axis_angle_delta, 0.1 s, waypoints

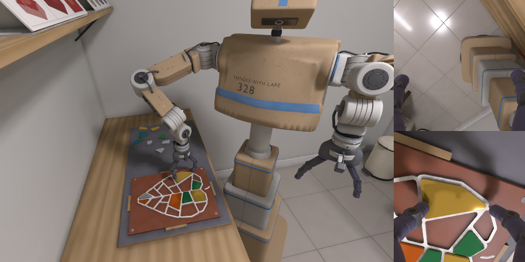R 277 -263 51, -1 0 -100, -84 54 1, 77, tips 0 -47 146, 0 47 146. L 324 261 284, 0 0 -100, 0 -100 0, 126, tips 0 75 146, 0 -74 147. Base. Camera 868 157 753, -72 -42 -55, -49 87 -3

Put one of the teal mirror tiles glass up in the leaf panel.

right position: -0.2 -0.1 0.4; rotation: -0.13 -0.99 0.00 0.7; gripper: 5.3; thumb: 0.0 1.2 0.0; index: 0.0 -1.2 0.0
left position: 0.0 -0.1 0.0; rotation: -0.07 -1.00 0.06 0.1
base: 0.0 0.0 0.0
